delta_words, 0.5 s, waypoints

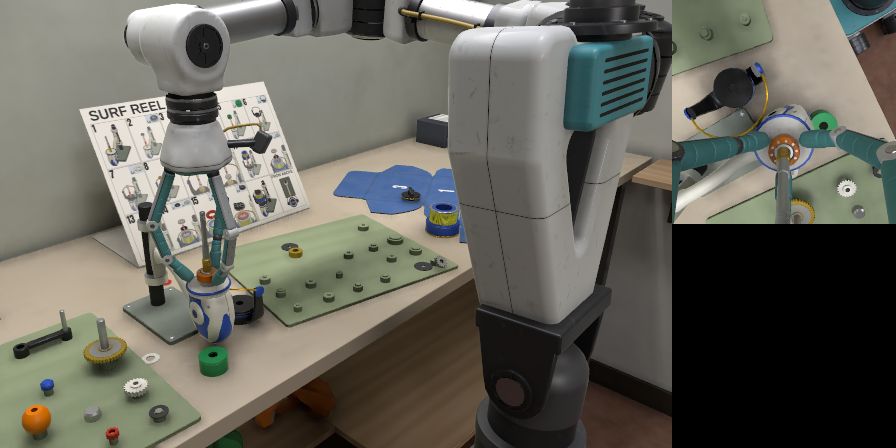R -170 368 702, 0 100 0, -24 0 -97, 32, tips 0 -22 199, 20 11 200, -20 11 200. Camera 486, 0 39 92, 100 -1 0

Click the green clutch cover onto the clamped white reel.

R right 33 near 38 cw 7 open 46t500475500i521512500m479512500
